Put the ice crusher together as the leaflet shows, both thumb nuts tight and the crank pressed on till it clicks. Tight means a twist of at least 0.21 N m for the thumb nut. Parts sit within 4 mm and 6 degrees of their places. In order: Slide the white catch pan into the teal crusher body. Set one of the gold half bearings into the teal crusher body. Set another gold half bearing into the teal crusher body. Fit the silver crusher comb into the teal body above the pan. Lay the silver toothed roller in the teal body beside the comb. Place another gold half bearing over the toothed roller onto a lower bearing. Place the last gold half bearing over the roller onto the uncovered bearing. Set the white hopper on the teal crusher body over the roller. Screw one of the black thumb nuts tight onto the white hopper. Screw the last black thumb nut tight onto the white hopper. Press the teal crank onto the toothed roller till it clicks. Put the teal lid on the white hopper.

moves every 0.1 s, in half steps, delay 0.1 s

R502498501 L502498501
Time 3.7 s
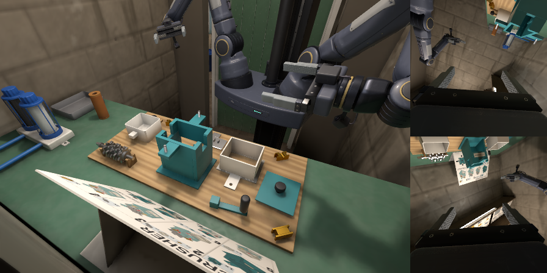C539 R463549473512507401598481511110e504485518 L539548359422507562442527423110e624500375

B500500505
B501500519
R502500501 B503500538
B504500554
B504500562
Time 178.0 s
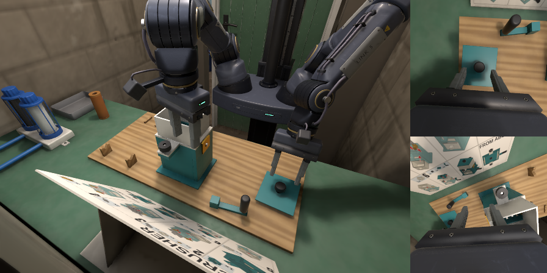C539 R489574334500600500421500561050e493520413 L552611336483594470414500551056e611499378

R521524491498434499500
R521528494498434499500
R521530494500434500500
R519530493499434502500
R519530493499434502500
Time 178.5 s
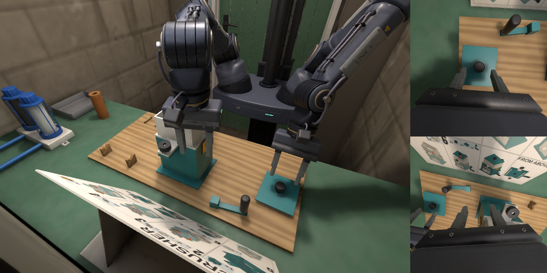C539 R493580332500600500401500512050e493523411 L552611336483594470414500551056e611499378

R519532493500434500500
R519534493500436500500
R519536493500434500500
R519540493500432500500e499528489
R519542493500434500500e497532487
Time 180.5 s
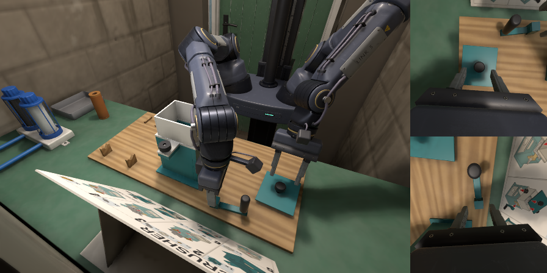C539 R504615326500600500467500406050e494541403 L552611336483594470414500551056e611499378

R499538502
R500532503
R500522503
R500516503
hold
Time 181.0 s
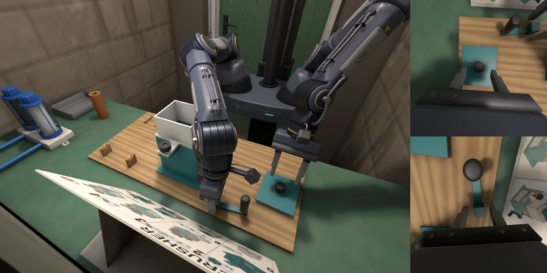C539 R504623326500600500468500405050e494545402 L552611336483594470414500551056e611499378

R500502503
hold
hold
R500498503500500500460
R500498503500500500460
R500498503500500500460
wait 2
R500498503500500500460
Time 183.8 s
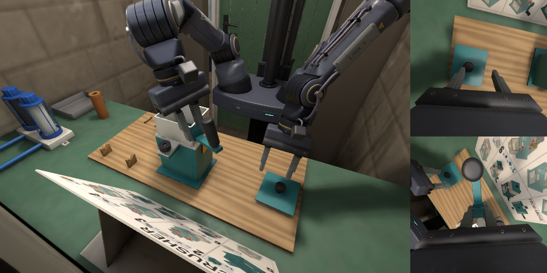C539 R492569337529595486417517446024e478518423 L544607339480594473407490536062e609499378

R461460540508556462500 L439468520524444525500
R464468540511552462500 L442468519525444523500
R464474540514552462500 L445470519525444523500e484502497
R462480539516550459500 L446472520526444522500
R462484539518548457500 L446474520526444522500
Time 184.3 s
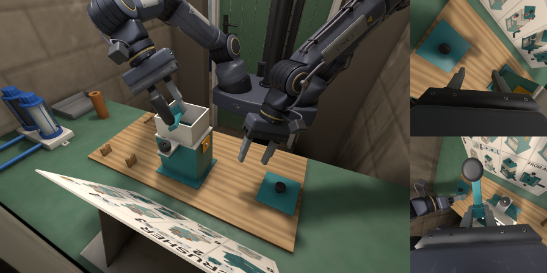C539 R482561347549583475413549493024e467513438 L529600344472594481407468483062e604498380

R464492537520544457500e463514544 L445476519527446520500
R464494540523544457500e464514543 L446478518529446519500
R464498540524542455500e467516540 L449480517530446517500
R465500539526540454500 L453486518528450516500
R465504539529538453500 L459492518525456513500
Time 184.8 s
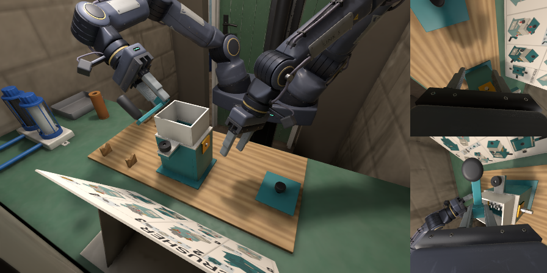C539 R472560357567566466444575536024e458515451 L514594348464593489433466434062e598498380

R466508537530536452500 L463496516522464511500
R468514536531532453500 L466504516516474508500
R466518537533530452500 L470510514510482506500
R469520537534526450500 L485508508
R470524535535526449500 L496502505502498501500
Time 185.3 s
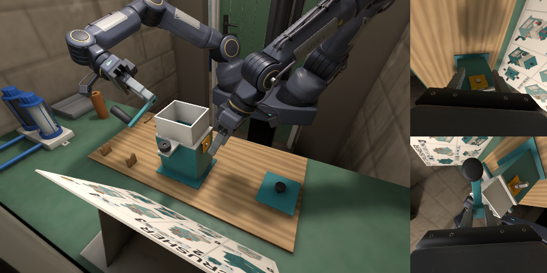C539 R463563366580545459493574567024e451520458 L505595352459591493455474414062e592500380

R473528535537522450500
R475532533537518450500 L503498500500500500500
R477540530538514448500
R480548527539512447500 L502498501
R485554524540510450500
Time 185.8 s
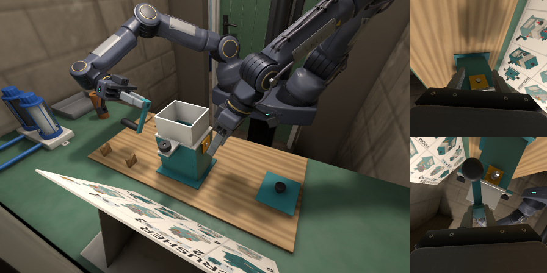C539 R456572374588519456534539585024e445531462 L505595352459591493456474414062e591500380

R493558520536506454500
R503564513529504462500
R510568506523502470500
R517560498513500482500
R518550497505500494500
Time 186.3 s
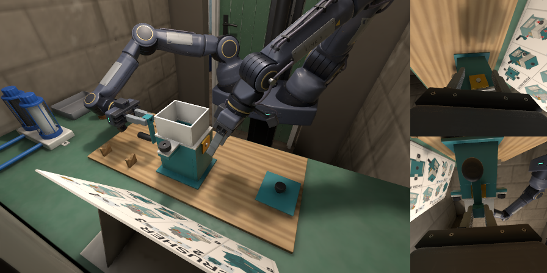C539 R455589378589500455545501589023e440547461 L505595352459591493456474414062e591500380

R514526496
hold
hold
R502498501
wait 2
R504498501 L504498501
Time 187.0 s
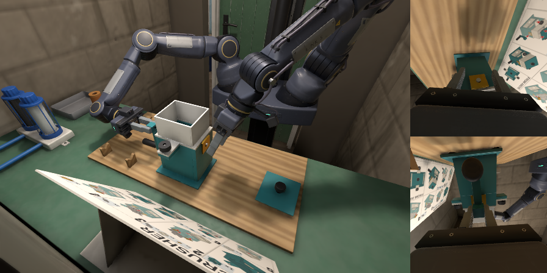C539 R456594377589500455545500589023e440551459 L505595352459591493456474414062e591500380

R506498499 L506498499
hold
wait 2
L502498501
R506496499492502504500 L497498503
R508496499484502507500e497508510 L496500505
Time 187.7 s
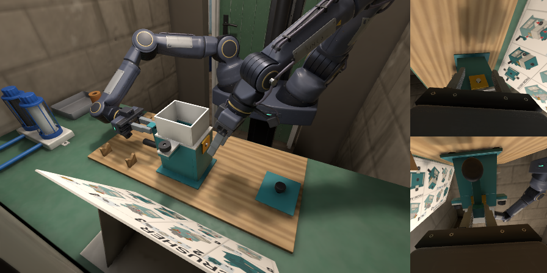C539 R457594377589500455545500589023e440551459 L505595352459591493456474414062e591500380

R510496498485502506500 L493500505
R511498496 L492498506
R514496496 L492498506
R514496496 L494500508
R514496496 L492500506
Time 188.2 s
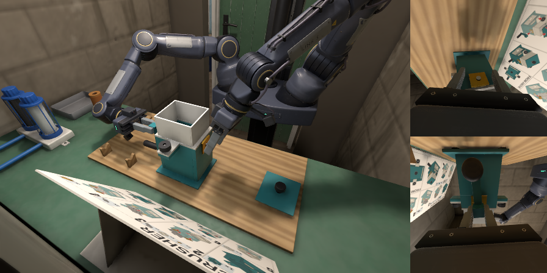C539 R459594376589499454546509588023e440552460 L503595353459591493456474414062e589500381

R512498495 L492500506
R511498496 L493500505
R512498495 L495498503
R514498496 L495498503
R514498496 L496498505
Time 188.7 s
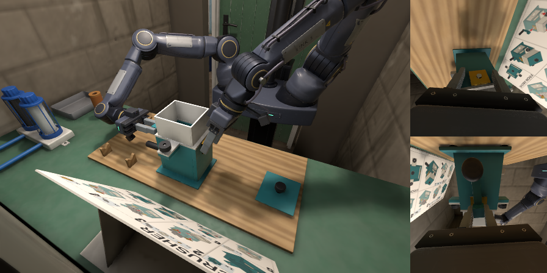C539 R462594374589499454546509588023e440551460 L500595354459591493456474414062e587501381

L499498504
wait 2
R504498501
R506498499
R507498498
R511496496
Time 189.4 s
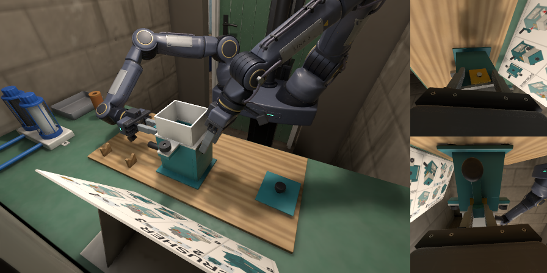C539 R463594374589499454546509588023e440551460 L500595355459591493455474414062e586500381

R511496496
R511496496
R512498495
R515498494
R516496493
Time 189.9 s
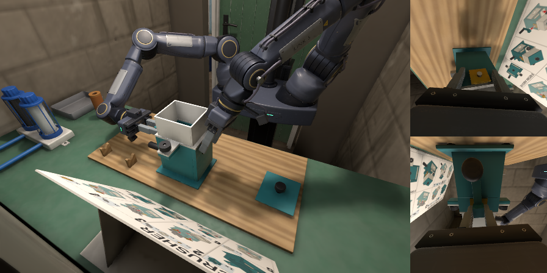C539 R463594374589499454546509588023e440550459 L500595355460591493455474414062e586500381

R519496493
R522496492
R523496491
R525496489
R526496488
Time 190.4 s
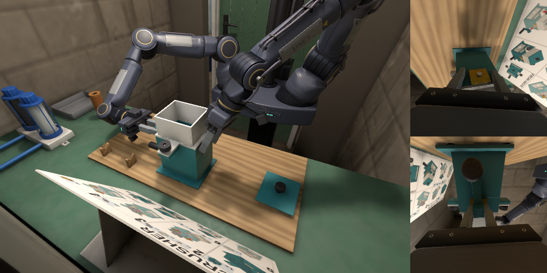C539 R464594373588499453546508588024e440550460 L500595355460591493455474414062e587500381

R529496488
R503498500 L503498500500500500500
hold
hold
R506498499500500500500
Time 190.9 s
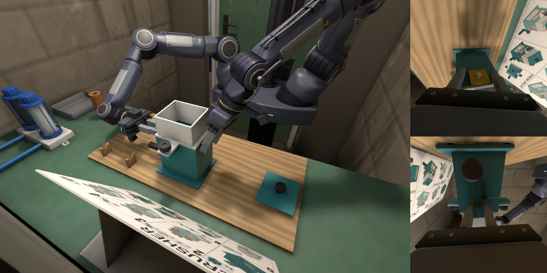C539 R464594373589499454546509588024e440550459 L500595354460591493455474414062e587500381

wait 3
R503498500
R500498503
R497498503
R496498505
R495498506
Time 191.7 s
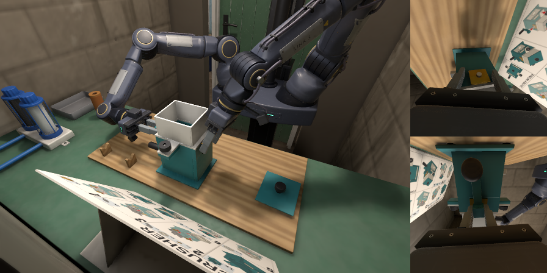C539 R464594373589499454546508588023e440550459 L500595354460591493455474414062e586500381

R495498506
R493498505
R493498505
R502498501
hold
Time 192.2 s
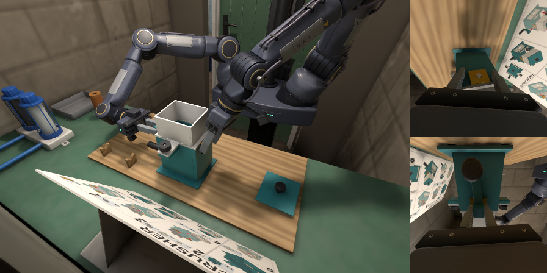C539 R463594374589499454546508588023e440550460 L500595354460591493455474414062e586500381

hold
hold
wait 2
R506498499507500495500
R510498498515500492500
hold
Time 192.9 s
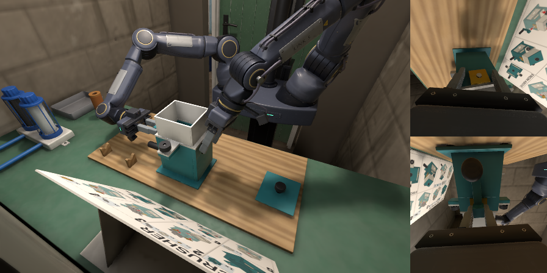C539 R463594374589499454546505589023e440550459 L500595355460591493455474414062e586500381

R508498499505500497500
hold
hold
R503498500
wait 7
R502498501500500500520
hold
hold
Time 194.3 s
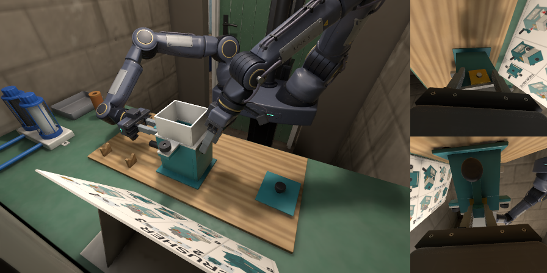C539 R463594374589499454546500589023e440550459 L500595355460591493455474414062e586500381

hold
hold
R504498501
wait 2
L506498499500500500494
L525498489
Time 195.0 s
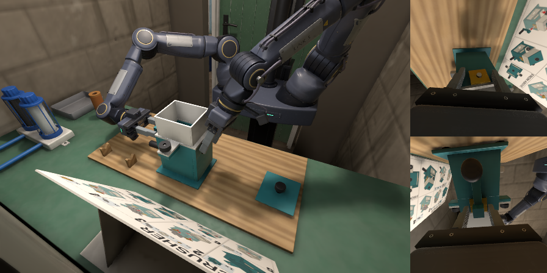C539 R463594374589499454546500589043e440550459 L500595355460591493455474414062e586500381

L549500479498502499500
L575504469488514490500
L592510468477526478500
L597514472472534468500
L601516473471540463500
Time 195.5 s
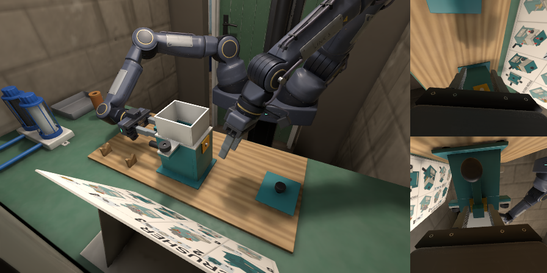C539 R463594374589499454546500589043e440550459 L516597348468594488442470424056e593498382

L597520474474542463500e512492507
L593522476475540461500e507496504
L587524477479538459500e497498503
L579524477482536462500
L568528478487532466500
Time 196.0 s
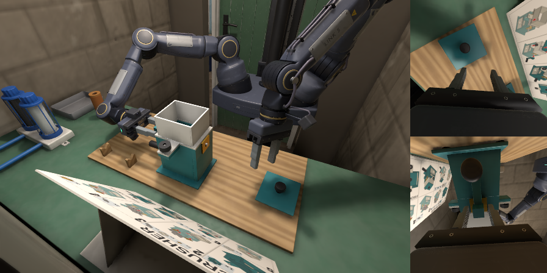C539 R463594374589499454546500589043e440550459 L539603341494596474412483456056e596495385

L557530482490528471500
L541532485492520478500
L527530486496512486500
L515518492498506493500
hold
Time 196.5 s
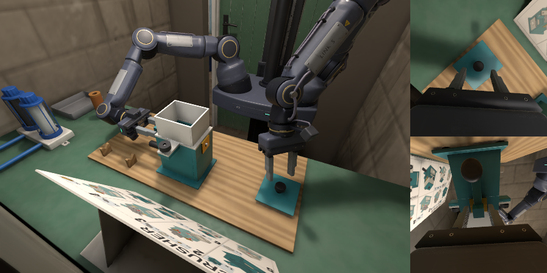C539 R463594374589499454546500589043e440550459 L550611337508594467403499475056e592497383

L502500501
hold
L502502501
L503512497500498500500
L502526491
L503534487
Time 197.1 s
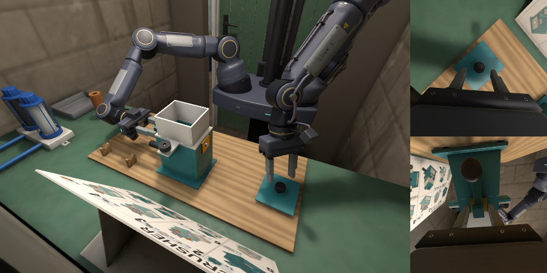C539 R463594374589499454546500589043e440550459 L550613336508594467403500475056e590499382

L505534488
L505528491
L504520493
L503510497
hold
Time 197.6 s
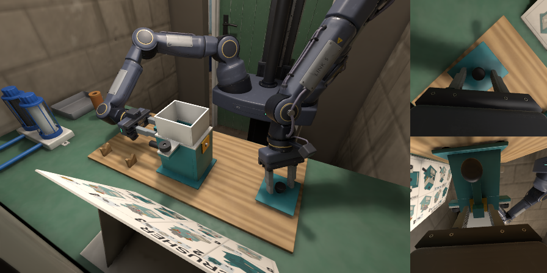C539 R463594374589499454546500589043e440550459 L551620334509594467403500474056e587503379

hold
L502498501500500500460
L502498501500500500460
L502500501500500500460
hold
L503500500500500500460
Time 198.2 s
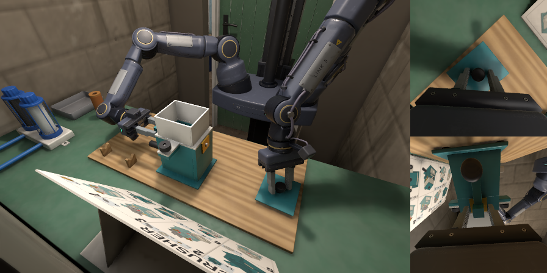C539 R463594374589499454546500589043e440550459 L551620333509594467403500474035e586503379

L503498500500500500471
hold
hold
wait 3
R483498511 L502472501
R465498520499500502500 L500442503
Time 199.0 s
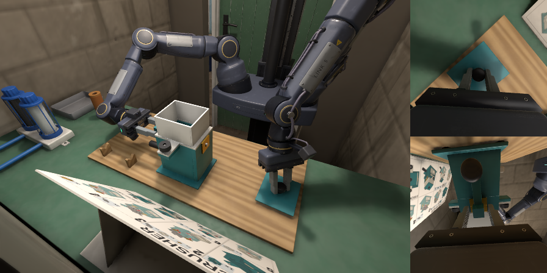C539 R462594374589499454546500589043e440550459 L551619333509594467403500474029e587502379

R464498525499502510500 L492410506500504500500
R475500521500504518500 L483394511503512500500
R480500517500508534500 L469386516506522499500
R483504517500510547500 L458386519506530499500
R483502520499510557500 L445390525506538499500
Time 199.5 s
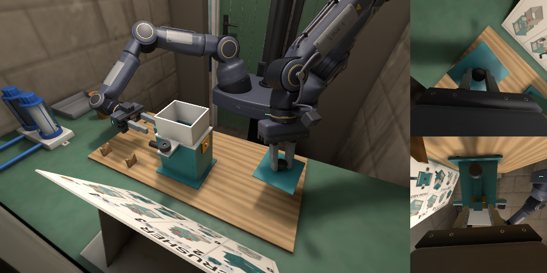C539 R455594379585514450549509587043e440545463 L546595336506595469401501485029e597494386

R482502524501510561500 L435394531507544498500e518490510
R481502526503508565500 L425400534507548498500
R479502525504506566500 L418408536506552499500
R479500525509502567500 L410414539506556502500
R480500527510500566500 L407422542503558503500
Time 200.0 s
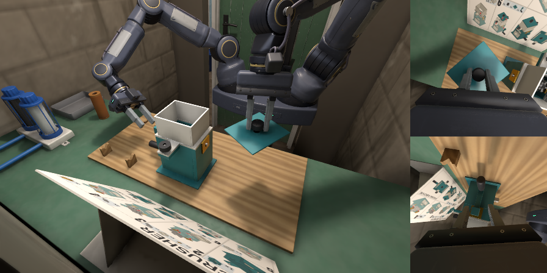C539 R449596385561558445543534584043e448521471 L527569344494596474404502527029e600491389

R483498527511498564500 L403432544502560504500
R480496530513496566500 L398438547499564504500
R477496530517494564500 L396452546498566506500
R477496530520492564500 L399466546496564507500
R479494532522492560500 L407486542495560506500
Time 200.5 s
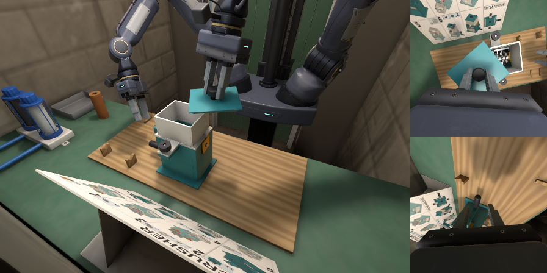C539 R443596392520587456518541589043e464501473 L501554355479596482433499574029e590495387

R479492532523492556500 L418504538494556508500
R481494529523494548500 L437526528494544508500
R484494526521494541500 L456540521495534506500
R485496524516496531500e523488491 L477546512497520503500e487524481
R486498523510496522500 L491542505
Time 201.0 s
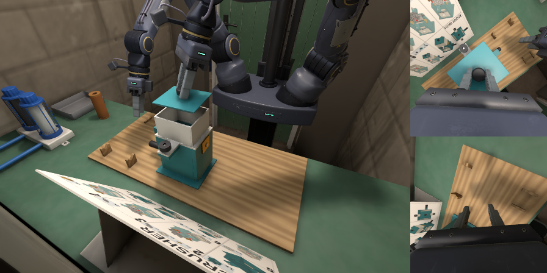C539 R438595399482595473496527596043e477491470 L483559363468594489468501595029e579501384

R493498515507498511500 L499528502
R498498506
R502498501502500501500 L504498501499500502500
hold
hold
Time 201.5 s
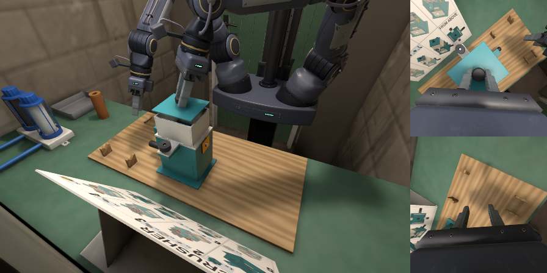C539 R436595401475594476493522597043e479490470 L482564363467594489470501595029e578503382

hold
L503500500503502500500
L503504500
L503506500
L503506500
L503506500
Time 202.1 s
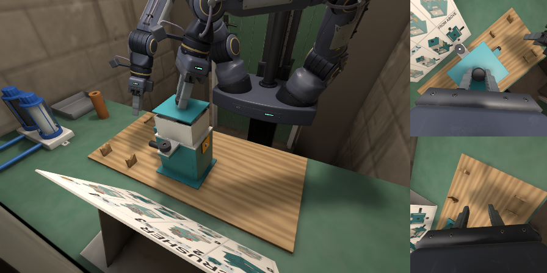C539 R436595401475594477493522597043e479490470 L482565363468594490470500596029e578504382

L503506500
L503506503
L503506503
L504506501
L503506500
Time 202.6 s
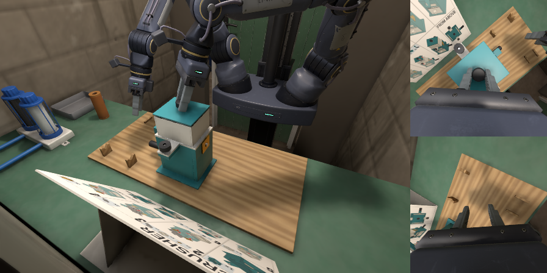C539 R436595401475594477493522597043e479490470 L482568363468594490470500596029e578504381

L503506500
L502504501
L503504503
L502498501
hold
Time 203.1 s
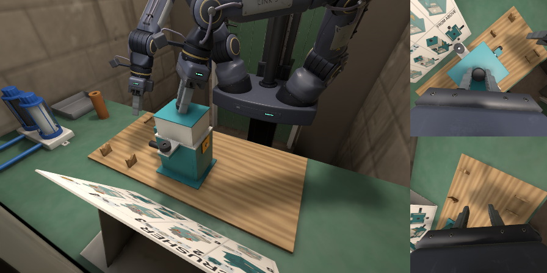C539 R436595401475594477493522597043e479490470 L482568363467594490470500595029e578504381

hold
hold
L504498501
hold
L503498503500500500521
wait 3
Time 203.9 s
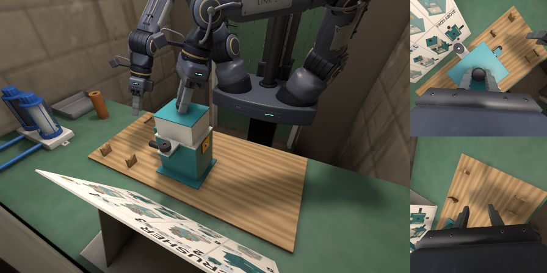C539 R436595401475594477493522597043e479490470 L482568363468594490470500596029e578505381

hold
hold
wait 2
L510478503
L519460503
L526450501
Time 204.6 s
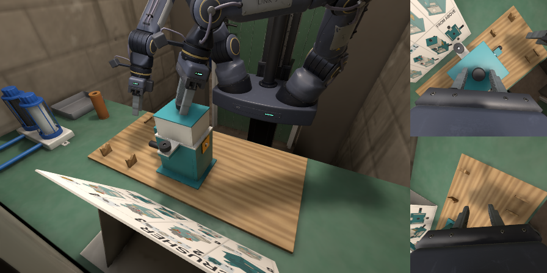C539 R436595401475594477493522597043e479490470 L482567363468594490470500596050e578504382

L532452493
L540452484
L546452476
L543456476
L537464481
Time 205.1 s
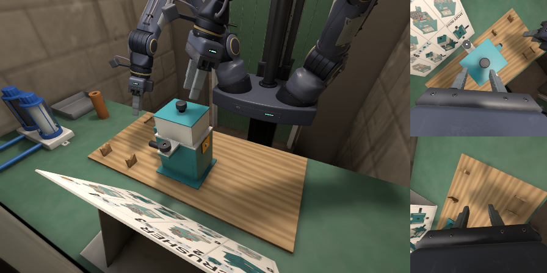C539 R436595401475594477493522597043e479490470 L490555361467594490470500596050e586499383

L521478491
hold
hold
hold
hold
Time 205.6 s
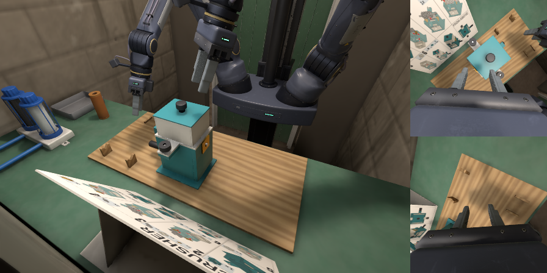C539 R436595401475594477493522597043e479490470 L495550358468594490470500596050e590498383

hold
hold
hold
hold
hold
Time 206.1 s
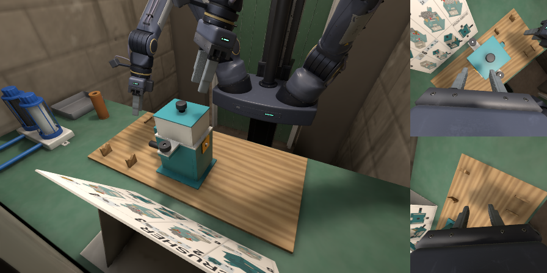C539 R436595401475594477493522597043e479490470 L495550358468594490470500596050e590498383

hold
hold
